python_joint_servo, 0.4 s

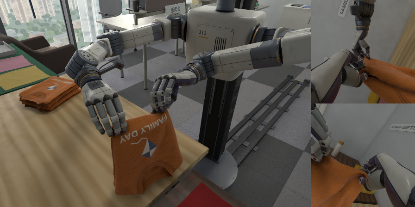R joints 84 23 -76 61 -49 41 130, 708 32 1044, 16 56 -81, 34 74 58, 4, tips 16 42 122, 21 61 125, 4 61 125, -12 57 122, -27 59 109. L joints 113 31 -117 127 13 -78 80, 580 65 1043, 74 21 -64, -64 52 -57, 1, tips 17 -43 122, 22 -59 125, 4 -58 125, -12 -55 122, -27 -56 109. Torso joints 631. Base. Camera 978 353 1387, -66 -51 -55, -61 79 0
right.servo_j([1.467, 0.395, -1.325, 1.070, -0.852, 0.708, 2.261])
right.gripper.move(0.004)
right.move_thumb(0.016, 0.042, 0.122)
right.move_index(0.021, 0.061, 0.125)
right.move_middle(0.004, 0.061, 0.125)
right.move_ring(-0.012, 0.057, 0.122)
right.move_little(-0.027, 0.059, 0.109)
left.servo_j([1.971, 0.541, -2.044, 2.215, 0.231, -1.365, 1.401])
left.gripper.move(0.001)
left.move_thumb(0.017, -0.043, 0.122)
left.move_index(0.022, -0.059, 0.125)
left.move_middle(0.004, -0.058, 0.125)
left.move_ring(-0.012, -0.055, 0.122)
left.move_little(-0.027, -0.056, 0.109)
torso.move(0.631)
base.move(0.000, 0.000, 0.000)

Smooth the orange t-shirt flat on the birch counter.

right.servo_j([1.392, 0.489, -1.279, 1.145, -0.823, 0.709, 2.186])
right.gripper.move(0.000)
right.move_thumb(0.017, 0.051, 0.119)
right.move_index(0.021, 0.054, 0.122)
right.move_middle(0.004, 0.057, 0.124)
left.servo_j([1.939, 0.387, -2.046, 2.168, 0.266, -1.468, 1.413])
left.gripper.move(0.000)
left.move_thumb(0.016, -0.052, 0.118)
left.move_index(0.020, -0.051, 0.122)
left.move_middle(0.004, -0.056, 0.123)
left.move_ring(-0.012, -0.055, 0.121)
